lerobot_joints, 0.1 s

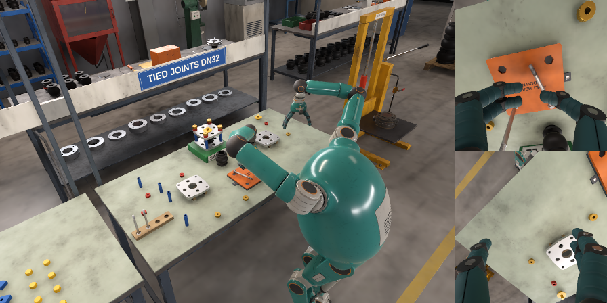R joints 126 110 -92 116 111 -97 -6, 368 -409 213, 0 -1 -100, 78 62 -1, 126, tips 0 -75 146, 12 74 147, -12 74 147. L joints 128 28 -102 84 -65 67 134, 475 -61 85, 2 -2 -100, 50 87 -1, 24, tips 0 21 129, 12 -20 131, -12 -20 131. Torso joints 440. Base. Camera -225 1057 1111, 49 -66 -57, -82 -57 -5
{"right_j1.pos": 126.3, "right_j2.pos": 110.1, "right_j3.pos": -92.5, "right_j4.pos": 116.0, "right_j5.pos": 110.6, "right_j6.pos": -97.2, "right_j7.pos": -6.5, "right_grip.pos": 100, "right_thumb_x.pos": 0.0, "right_thumb_y.pos": -74.9, "right_thumb_z.pos": 145.6, "right_index_x.pos": 11.5, "right_index_y.pos": 73.7, "right_index_z.pos": 146.7, "right_middle_x.pos": -11.5, "right_middle_y.pos": 73.7, "right_middle_z.pos": 146.7, "left_j1.pos": 128.3, "left_j2.pos": 28.3, "left_j3.pos": -102.3, "left_j4.pos": 83.8, "left_j5.pos": -64.7, "left_j6.pos": 67.4, "left_j7.pos": 133.9, "left_grip.pos": 19, "left_thumb_x.pos": 0.0, "left_thumb_y.pos": 21.1, "left_thumb_z.pos": 129.3, "left_index_x.pos": 11.5, "left_index_y.pos": -20.0, "left_index_z.pos": 130.8, "left_middle_x.pos": -11.5, "left_middle_y.pos": -20.1, "left_middle_z.pos": 130.7, "t1.pos": 440.4, "forward.pos": 0.0, "left.pos": 0.0, "turn_left.pos": 0.0}

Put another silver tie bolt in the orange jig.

{"right_j1.pos": 126.0, "right_j2.pos": 109.9, "right_j3.pos": -92.8, "right_j4.pos": 115.9, "right_j5.pos": 110.4, "right_j6.pos": -96.8, "right_j7.pos": -6.5, "right_grip.pos": 100, "right_thumb_x.pos": 0.0, "right_thumb_y.pos": -74.9, "right_thumb_z.pos": 145.6, "right_index_x.pos": 11.5, "right_index_y.pos": 73.6, "right_index_z.pos": 146.8, "right_middle_x.pos": -11.5, "right_middle_y.pos": 73.6, "right_middle_z.pos": 146.8, "left_j1.pos": 129.4, "left_j2.pos": 27.4, "left_j3.pos": -106.3, "left_j4.pos": 82.2, "left_j5.pos": -63.1, "left_j6.pos": 64.3, "left_j7.pos": 152.0, "left_grip.pos": 19, "left_thumb_x.pos": 0.0, "left_thumb_y.pos": 21.5, "left_thumb_z.pos": 129.8, "left_index_x.pos": 11.5, "left_index_y.pos": -20.1, "left_index_z.pos": 130.8, "left_middle_x.pos": -11.5, "left_middle_y.pos": -20.2, "left_middle_z.pos": 130.7, "t1.pos": 442.1, "forward.pos": 0.1, "left.pos": 0.1, "turn_left.pos": 0.0}
